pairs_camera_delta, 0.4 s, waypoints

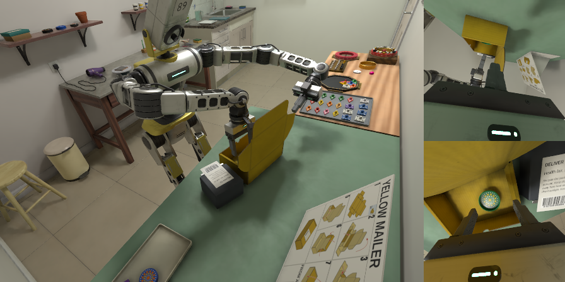R 120 25 853, 17 82 54, -80 44 -41, 78. L 355 -136 936, -58 80 -12, 68 40 -62, 0. Base. Camera 672, -10 -78 -62

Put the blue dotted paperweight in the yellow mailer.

R: position x=-126 y=+72 z=-82 rotation rx=-2.8 ry=+1.1 rz=-1.0 | L: position x=+0 y=+0 z=+0 grip=+1
